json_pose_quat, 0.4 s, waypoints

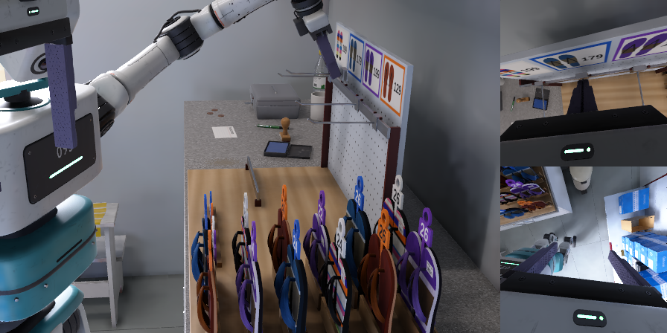R 312 -312 1344, 0 0 -100, 0 -100 0, 128. L 497 632 1253, 35 28 -90, 38 -92 -14, 3. Base. Camera 702 -836 1572, -25 90 -36, 96 28 1
{"right": {"position": [0.312, -0.312, 1.344], "rotation": [0.000, -1.000, 0.000, 0.000], "gripper": 0.128}, "left": {"position": [0.497, 0.632, 1.253], "rotation": [0.108, -0.958, -0.175, -0.200], "gripper": 0.003}, "base": [0.000, 0.000, 0.000]}

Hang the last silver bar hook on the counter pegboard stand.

{"right": {"position": [0.311, -0.312, 1.345]}, "left": {"position": [0.500, 0.635, 1.253], "rotation": [0.110, -0.960, -0.166, -0.197], "gripper": 0.000}}
